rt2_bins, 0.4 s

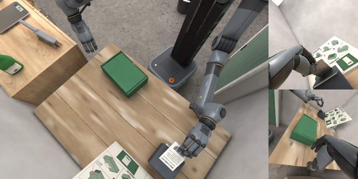R 656 -213 136, -3 -10 -99, 23 97 -10, 44, tips 16 17 123, 26 77 125, 6 77 124, -15 77 121. L 668 470 134, 85 12 -51, -50 -8 -86, 0, tips 17 -41 122, 24 -53 124, 6 -54 124, -13 -51 120. Base. Camera 783 318 754, -20 -27 -94, -76 65 -2

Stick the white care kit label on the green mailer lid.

0 128 128 128 128 128 128 139 128 128 128 128 128 128 128 128 128 128 128 128 130 98 173 128 128 126 255 128 129 129 128 128 128 128 129 127 128 128 128 128 128 128
